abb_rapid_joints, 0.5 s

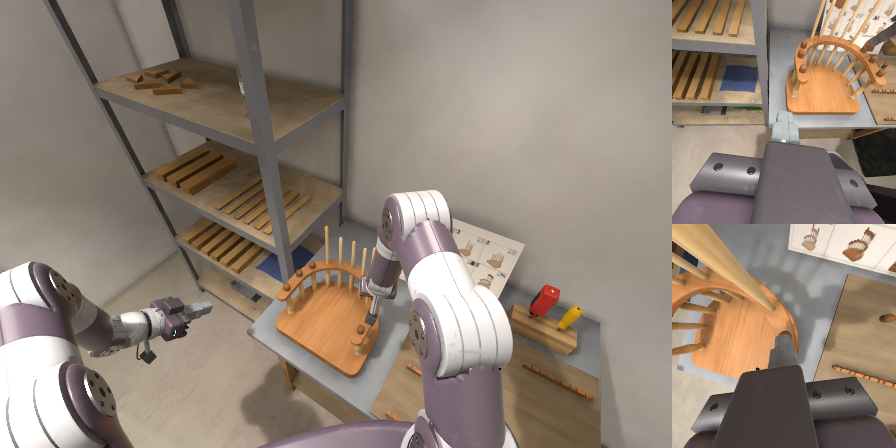R joints 4 39 29 100 26 -15 -11, 501 -244 1007, 40 -14 -90, -32 -95 0, 0. L joints 28 43 29 91 -93 -54 19, 511 224 1074, 50 -65 -57, -81 -59 -3, 0. Torso joints 897. Base. Camera 24 -17 1778, 71 -16 -69, -22 -98 0
T_ROB_R: MoveAbsJ [4.1,39.4,29.3,99.9,25.7,-14.6,-11.4], vmax, fine, tool0;
T_ROB_R: g_MoveTo 0.0;
T_ROB_L: MoveAbsJ [28.1,42.8,29.4,90.7,-92.9,-54.1,18.7], vmax, fine, tool0;
T_ROB_L: g_MoveTo 0.0;
Set_torso [896.8];
Set_base [0.0,0.0,0.0];

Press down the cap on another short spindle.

T_ROB_R: MoveAbsJ [4.0,40.1,29.7,99.2,25.3,-15.0,-11.0], vmax, fine, tool0;
T_ROB_R: g_MoveTo 34.0;
T_ROB_L: g_MoveTo 0.4;
